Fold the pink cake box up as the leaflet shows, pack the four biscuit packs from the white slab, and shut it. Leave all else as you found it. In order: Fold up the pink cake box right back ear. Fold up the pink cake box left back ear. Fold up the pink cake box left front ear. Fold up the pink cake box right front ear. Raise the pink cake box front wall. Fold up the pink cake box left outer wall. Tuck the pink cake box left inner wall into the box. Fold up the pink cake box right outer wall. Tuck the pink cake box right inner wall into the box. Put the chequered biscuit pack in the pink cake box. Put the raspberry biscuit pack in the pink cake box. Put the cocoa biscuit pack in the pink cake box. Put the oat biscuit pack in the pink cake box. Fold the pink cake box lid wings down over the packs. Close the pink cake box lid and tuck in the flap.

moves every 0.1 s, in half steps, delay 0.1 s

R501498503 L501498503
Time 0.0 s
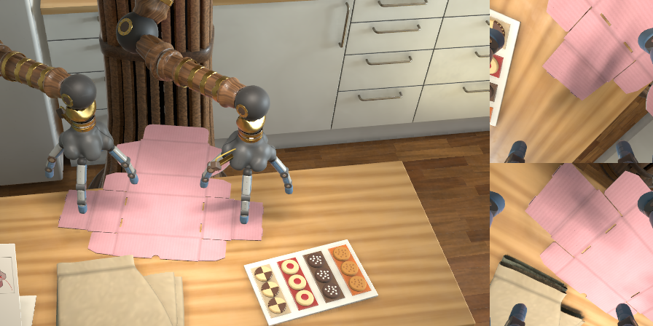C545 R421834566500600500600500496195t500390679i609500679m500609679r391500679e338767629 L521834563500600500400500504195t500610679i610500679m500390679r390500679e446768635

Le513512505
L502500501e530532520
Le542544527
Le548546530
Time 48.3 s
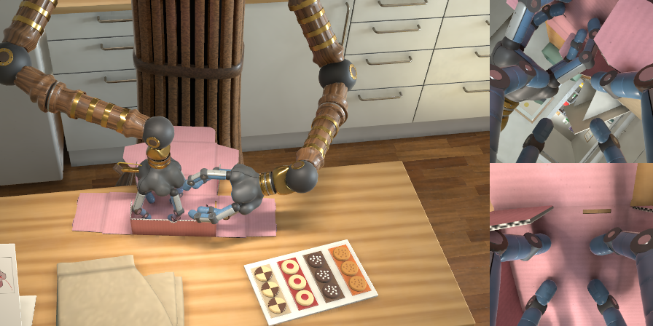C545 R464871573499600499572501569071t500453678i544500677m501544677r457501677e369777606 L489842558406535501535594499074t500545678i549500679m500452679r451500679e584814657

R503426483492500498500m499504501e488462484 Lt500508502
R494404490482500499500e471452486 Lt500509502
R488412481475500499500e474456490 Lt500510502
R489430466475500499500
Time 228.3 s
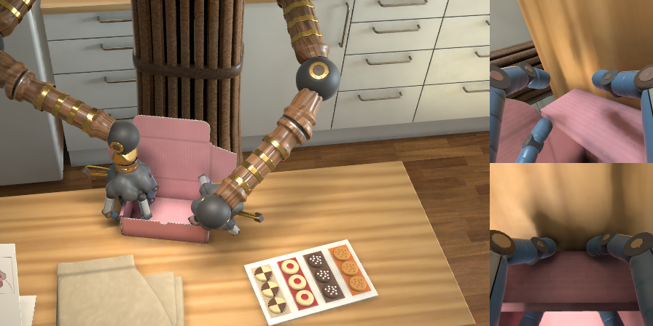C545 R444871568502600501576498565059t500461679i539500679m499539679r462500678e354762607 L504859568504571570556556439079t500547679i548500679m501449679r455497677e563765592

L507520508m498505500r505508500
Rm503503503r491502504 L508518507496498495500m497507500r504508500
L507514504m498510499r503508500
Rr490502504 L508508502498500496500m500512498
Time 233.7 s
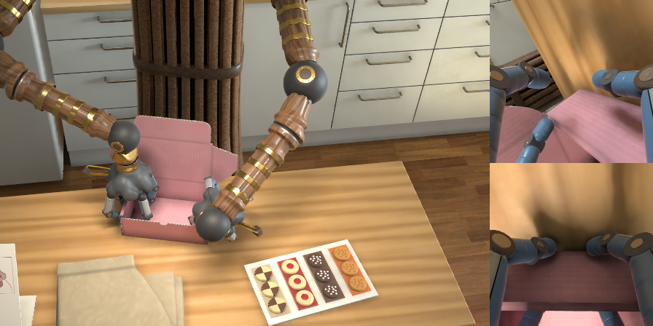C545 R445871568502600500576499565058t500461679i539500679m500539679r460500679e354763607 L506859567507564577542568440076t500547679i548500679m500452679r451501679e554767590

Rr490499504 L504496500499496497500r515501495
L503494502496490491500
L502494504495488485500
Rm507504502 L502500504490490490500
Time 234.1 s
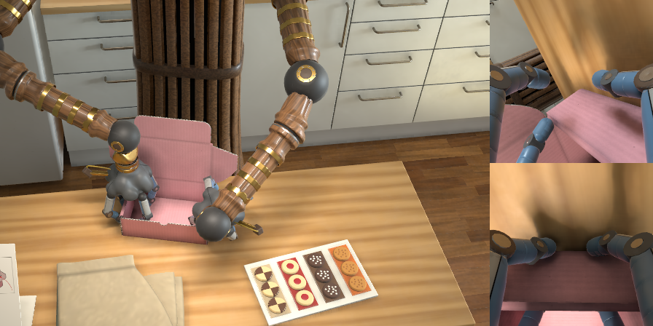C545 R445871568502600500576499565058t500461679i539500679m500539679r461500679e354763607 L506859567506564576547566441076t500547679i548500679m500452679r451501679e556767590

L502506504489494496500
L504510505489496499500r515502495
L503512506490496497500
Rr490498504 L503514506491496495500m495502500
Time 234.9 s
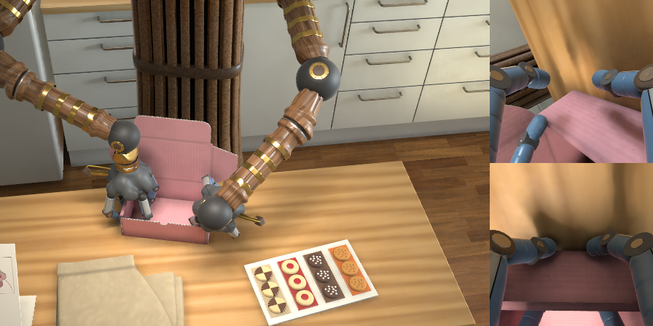C545 R445871568502600499576499565058t500461679i539500679m500539679r461500679e354763607 L505860567505571570552558438077t500547679i548500679m510451678r455496677e561766591

Rr491498504 Lm487504501r510509498
Lm485504501r509510498
Lm484504501
Rm507505503 L504512505497498494500m483505501r508511499
L505506503501500494500m481505501r508512499
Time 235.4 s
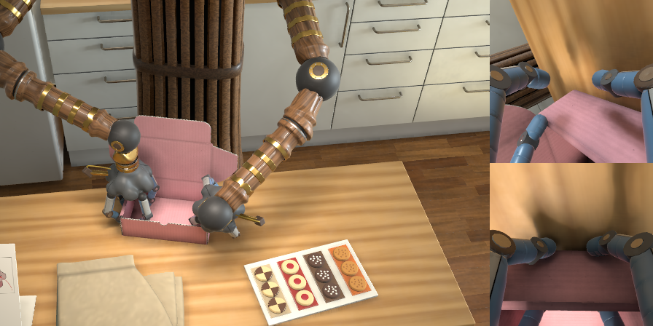C545 R445871568502600499576499565058t500461679i539500679m500539679r461500679e354763607 L505860567504570571552559439077t500547679i548500679m509451679r454497678e561766591

L503498499506500494500m480505501
L502492497510500494500m481504499r509512498
L502488497512500495500m480502499r510512498
L499490497507498495500m481499498r511511497
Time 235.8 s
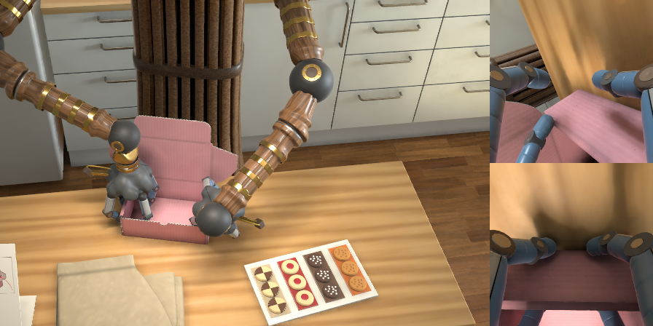C545 R445871568502600499576499565058t500461679i539500679m500538679r461500679e354763607 L505858567506564577551564442071t500547679i548500679m499457679r450502680e556767590

Rt500501501 L500496500502496492500m485498499r513508496
L502496501501494491500m496497499r513506495e489492496
L503496499498494492500m507497501r513505495
Rr491498503 L504498500497494494500m514498501r513504495
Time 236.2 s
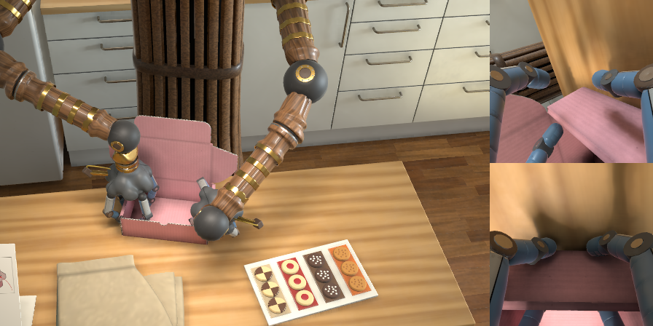C545 R445871568502600500576499565058t500462680i539500679m500539679r461500679e354763607 L505857568507563578555563445074t500547679i548500679m487454678r451504680e554766590

Rm506505502 L504498500497496494500r513503495
Rt500500499 L505498499498496496500m508499500r513502495
Lr514502495
Rm506505502 Lr514502495
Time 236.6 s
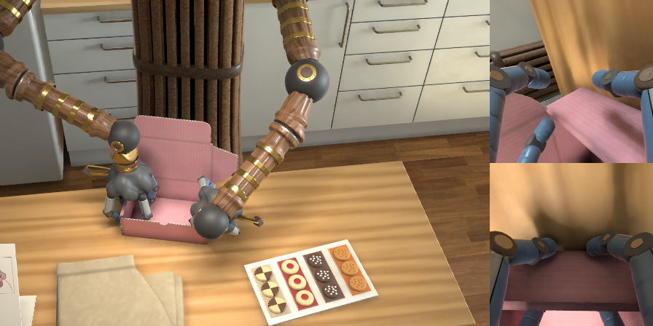C545 R445871568502600499576499565058t500461679i539500679m500539679r461500679e354763607 L505857568506563577556562445075t500547679i548500679m500453679r451503680e555766590

Lr514502495
Lr514501494
L504502500494498499500r515501494
L503508502489498499500
Rr491497503 L505510503488498498500r514502495
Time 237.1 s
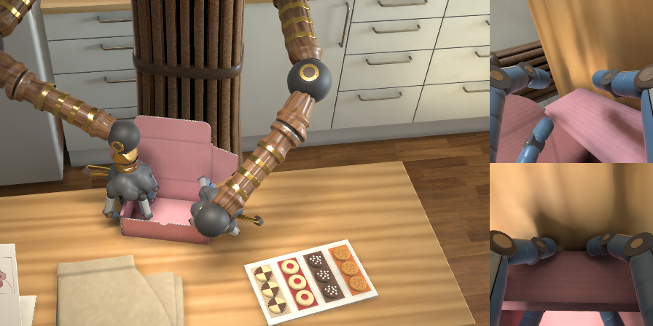C545 R445871568502600499576499565058t500461679i539500679m500539679r461500679e354763607 L504859568506566575556559443076t500547679i548500679m500452679r453500678e557766590

L505510503488498498500r512503496
L506512506489498499500r511504497
Rm506505503 L506516506492498498500m498503500
Lm498505500r509505498
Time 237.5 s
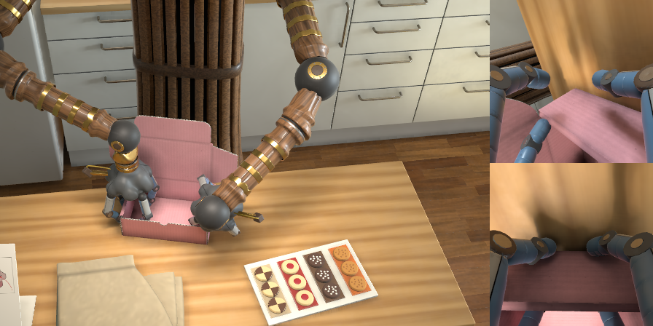C545 R445871568502600499576499565058t500461679i539500679m500539679r461500679e354763607 L504860568505571570557556440081t500547679i548500679m501447679r457498677e561766591

L509510505497500498500m498508500r507506499
L509510505m498509499r506507499
Lm498510499r505507500
Lm498512499r504508500
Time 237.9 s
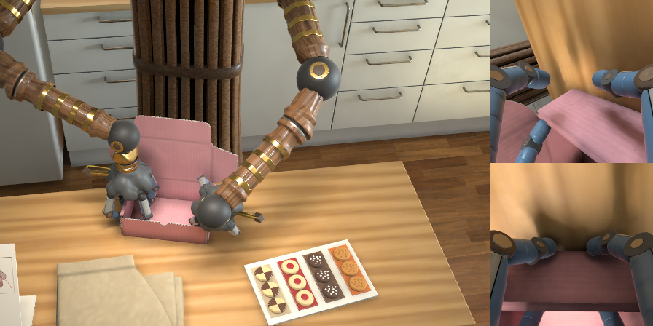C545 R445871568502600500576499565058t500461679i539500679m500539679r461500679e354763607 L504860568504571570557556440081t500547679i548500679m500446680r457498677e562766591

Rr492497503 L507506504m498513498r503508500
L503496502500500496500m499514498r503508500
L500486500503500495500m499514498r503508500
L493480500500498493500m500513497r503507499e490482490
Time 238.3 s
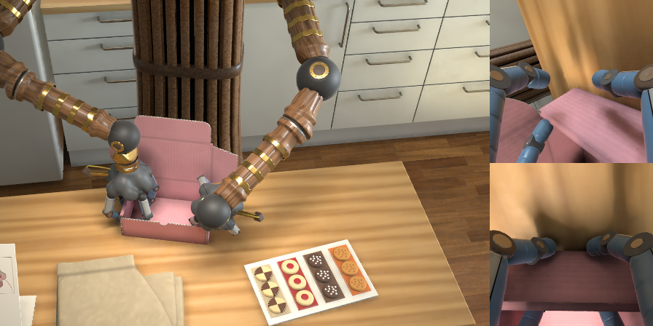C545 R445871568502600500576499565058t500461679i539500679m500538679r461500679e354763607 L504858568505570571557557441075t500547679i548500679m498453680r454502679e561766591

L486474504491494492500
Rm506506503 L484468507476492493500m501504498r504502498
L488462509467490497500m501494501r503501499
L494462506464490502500m501491502r502500499
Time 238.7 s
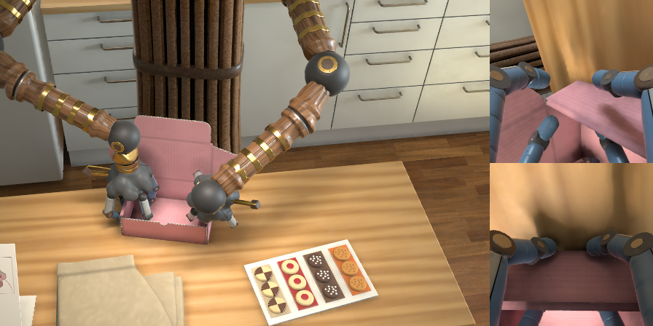C545 R445871568502600500576499565058t500461679i539500679m500538679r461500679e354763607 L501853569505580560563545436067t500547679i548500679m499460677r455505678e571758592

L497466498465490510500t500497500i497500500m501500502r501497500
L499472490468490516500t500491500i491500500m501509501r499495501e573478530
L501478487470490520500t500488500i488500500m500512500e571486536
Rm506507503 L502480485471490523500t500491500i488500500m500513500
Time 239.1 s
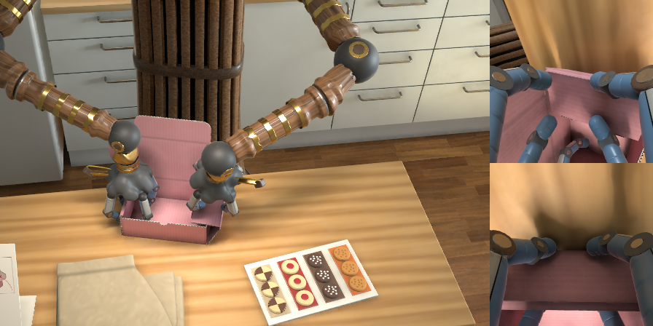C545 R445871568502600500576499565058t500461679i539500679m500538679r461500679e354763607 L501847566493592538563534430057t500540679i541500679m500463679r455501679e587753598

L502482485472492525500t500504500i488500500m500513500r499499500
L502490488473492526500i488500500m500513500
L502496492476494530500i487500500m500513500
L501504498479494532500i487500500m500507499
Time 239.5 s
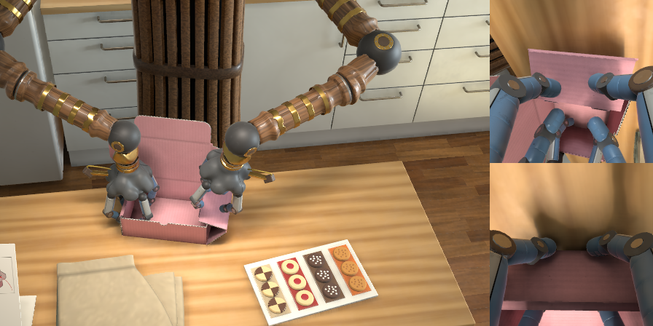C545 R445871568502600500576499565058t500461679i539500679m500538679r461500679e354763607 L501845563472594518560532427046t500543679i527500679m500477680r454500679e602757611

Rr492498504 L502510501481494533500i489500499m500507499e550550577
L502516504483496534500t500494499i496500497m500506497r507500499
L502516504487498531500t500486495i488500491m500516491r518500494
L499510502491498520500t500495500i498500500m500501500r505500500
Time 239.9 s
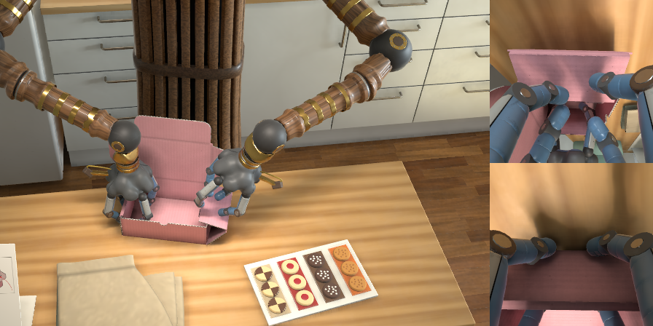C545 R445871568502600499576499565058t500461679i539500679m501538679r461500679e354763607 L501847562450586506554537424031t500538678i516500676m500487676r460500678e611769628

L497506501t500494501i501500503r505500501
Rt500501500m505508503 Lt500494502r505500503
L497502501t500490501i500500501r509500501
L499502502t500488500i499500500r511500500
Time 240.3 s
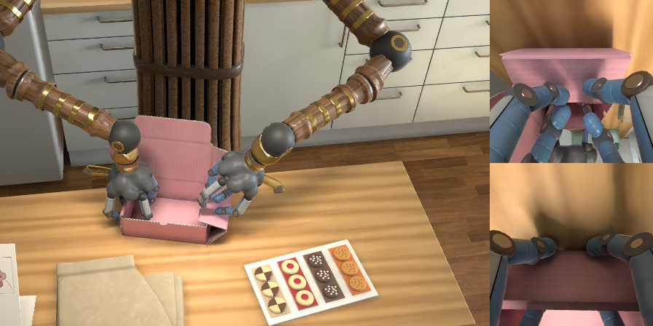C545 R445871568502600499576499565058t500461679i539500679m500539679r461500679e354763607 L500848562447585504553537424024t500529679i517500679m500485678r468500679e612771630

L499502502t500488500i499500500r512500500
Rm505507503 L499502502t500495500r512500500
Rm504507504 L497504501t500495500r506500500
Lt500497500r506500499
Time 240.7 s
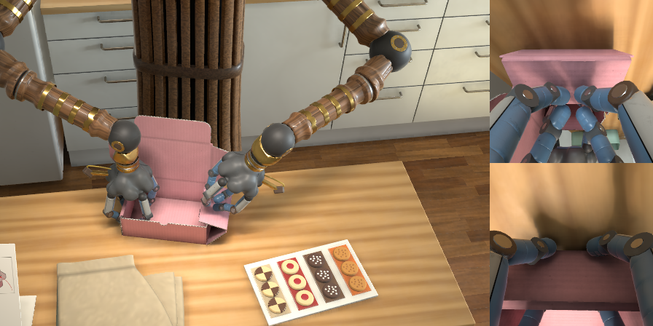C545 R445871568502600499576499565058t500461679i539500679m500539679r461500679e354763607 L501849562447585504553537424014t500519679i516500679m500485678r481500679e612771631

Rm504508504 L497502501t500492496i489500494m500510495r510500494
L499504502t500487492i480500488m500519488r520500488
L499506502t500499499i498500499m500501499r502500499
Rr491498503 Lt500501501m501499501r499499501
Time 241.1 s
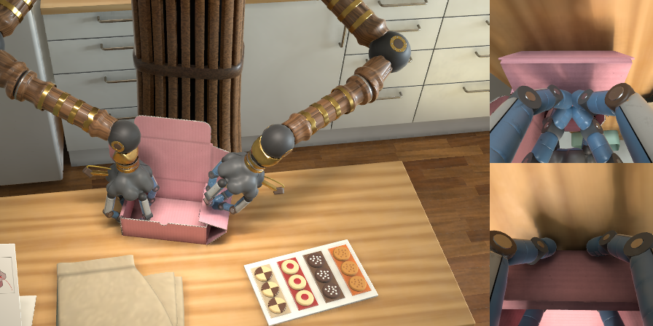C545 R445871568502600500576499565058t500461679i539500679m500538679r461500679e354763607 L501850562447585504553537424003t500512676i510501676m499490676r488501675e611772631

L497502501
hold
Lt500496498i493500496m500506496r506500497
Lt500502502i503500502m500497502r498500503
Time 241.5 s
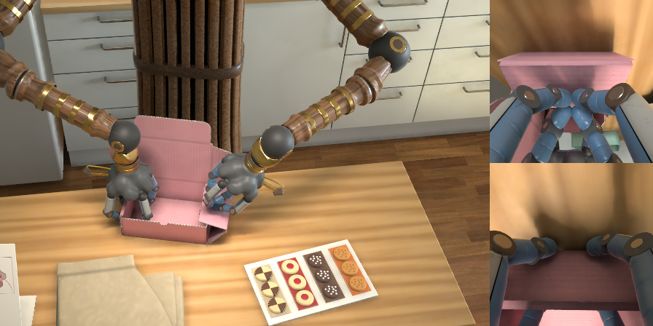C545 R445871568502600500576499565058t500461679i539500679m500538679r461500679e354763607 L500850562447585504553537424006t500513677i512500677m500488677r487500676e611772631

Lm500496502r497500503
L506496501501500503500t500500501i501500502m500499502r498500502
L531484499501500510500t500496501i496500501m500504501r504500501
Rm504509503 L555476497502500517500t500495500r505500500
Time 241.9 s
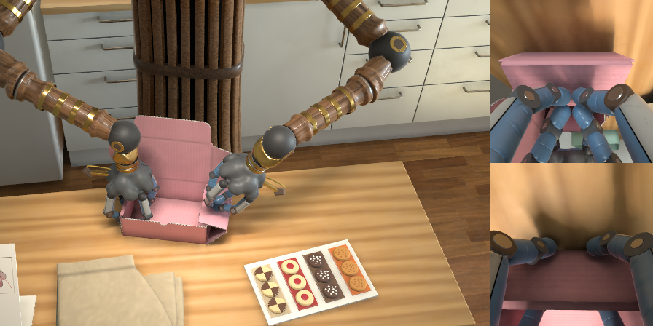C545 R445871568502600500576499565058t500461679i539500679m500539679r461500679e354763607 L503849562444583505552539424008t500514679i514500679m500486679r485500679e613773634

L560494495501500522500t500495500i494500500m500506500r505500500e519522552
L553520496502500524500t500494499i493500499m500507499r507500499e503540550
Rr492498502 L541544496503500527500t500496498i494500497m500506497r505500497e486558545
L524548498502500524500t500494497i491500495m500509495r509500496e477558533
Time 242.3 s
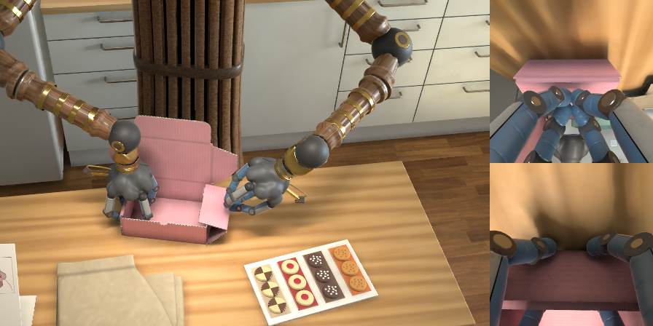C545 R445871568502600499576499565058t500461679i539500679m500539679r461500679e354763607 L515852561430571506544549425003t500511680i511500681m500489681r488500681e615781646

L487526502501500514500t500493496i491500495m500509495r509500495e479536509
Rr492498503 L458500506t500493497e484512488
L453488505e489500482
L460492505t500494497i492500496
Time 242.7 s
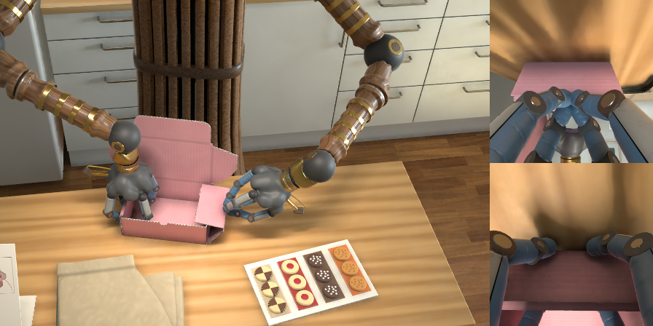C545 R445871568501600500576499565058t500461679i539500679m500539678r461500678e354762607 L510853561425566506540553425002t500510680i510499680m499488681r488500681e612785646

L466494503t500495497
Rt500500499m504509504 L466496503i493500496
L465500505501500503500m502509495r508501496
L468504504
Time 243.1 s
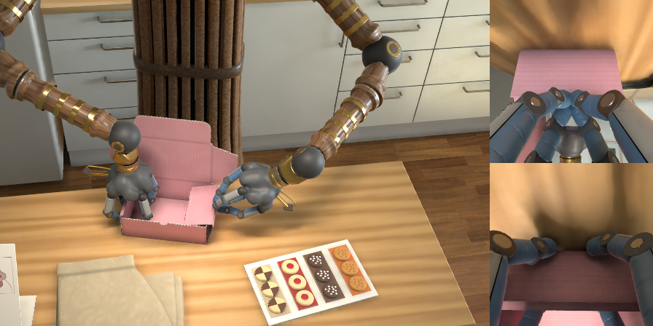C545 R445871568502600500576499565058t500461678i539500679m500539678r461500678e354763607 L504852562425566507540553425002t500510680i510499680m499488681r488500681e610786645

Rr492498504 L477500503498500487500t500496497e502478471
L486492504496500470500i494500496m501508495
L487490502496500463500
L487492502498500464500
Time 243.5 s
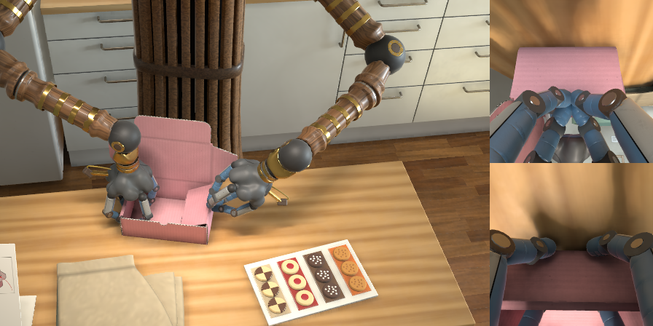C545 R445871568502600500576499565058t500461678i539500679m500539679r461500679e354763607 L501851562437577505548544424002t500511679i511500680m500489680r489500680e612777636

Rt500501501 L490496501498500467500
L492500502498500471500r507500496
Rm503509505 L492506502498500480500i493499497e486470460
Rm503509504 L492512502498500487500t500496498m500507496
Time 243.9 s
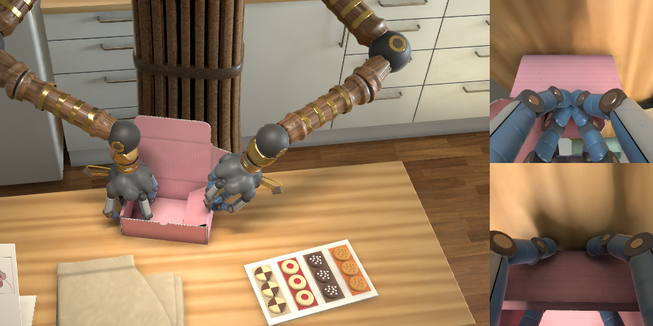C545 R445871568502600500576499565058t500461679i539500679m500539679r461500679e354763607 L500851562454589504556532424002t500511679i511499680m500489680r488500680e610768626

L495516501500500496500
L495518501501500503500r507501496
L495518501i494500497r507501496
Rr493498503
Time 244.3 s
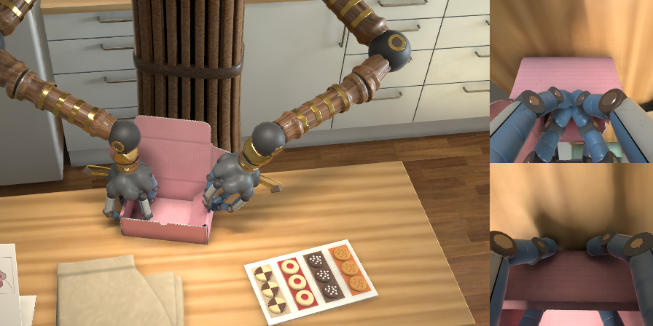C545 R445871568501600500576499565058t500461679i539500679m500539679r461500679e354763606 L500851562454589504556532424003t500510679i510499679m499488680r488499680e610768625

Rt500500499 Li495500497
Li495499497
R495516504 Lt500497497r507502496
R495498504501502505500
